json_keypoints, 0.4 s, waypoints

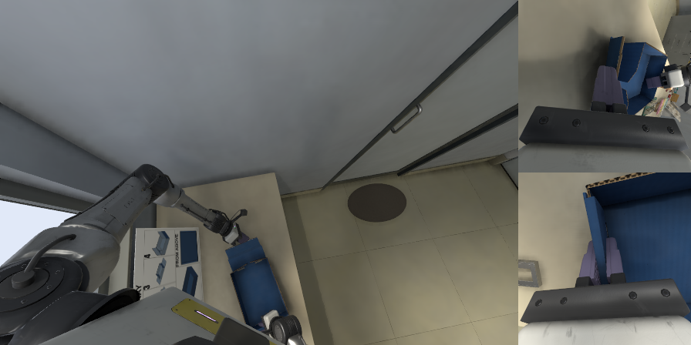R -50 -114 34, -35 32 -88, 71 71 -2, 9. L 216 95 64, -9 -78 -62, -50 -50 71, 0. Base. Head 23 69. Camera 211 22 997, 33 14 -93, 39 -92 0
{"right": {"points": [-8.6, -152.8, 139.4, -60.5, -124.4, 34.0, -40.0, -104.0, 33.4]}, "left": {"points": [227.5, 188.0, 138.7, 211.3, 89.6, 71.2, 221.3, 99.7, 57.1]}, "base": [0.0, 0.0, 0.000], "head": [0.405, 1.201]}

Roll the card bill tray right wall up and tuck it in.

{"right": {"points": [-5.7, -150.6, 131.8, -56.5, -119.9, 27.0, -42.3, -105.6, 26.3]}, "left": {"points": [190.4, 149.0, 158.8, 163.4, 39.5, 107.1, 194.8, 70.9, 62.6]}, "base": [-0.1, -0.1, 0.000]}
